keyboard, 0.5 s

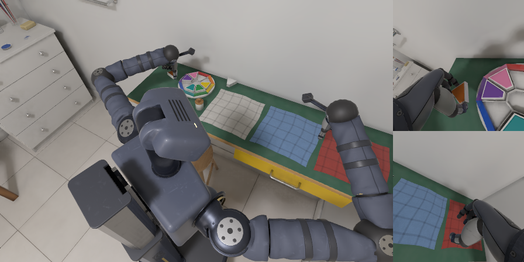R 434 646 466, 0 100 -1, 74 0 67, 25, tips 15 19 125, 15 75 126, 7 44 74, -10 40 66, -21 39 60. L -160 743 953, -1 100 3, 32 4 -95, 28, tips 15 -16 124, 15 -74 125, 6 -45 63, -10 -42 56, -22 -42 51. Base. Camera 1643, -4 80 60, 100 5 0

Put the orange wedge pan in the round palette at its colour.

L> d42 r2 s2 e20 x16
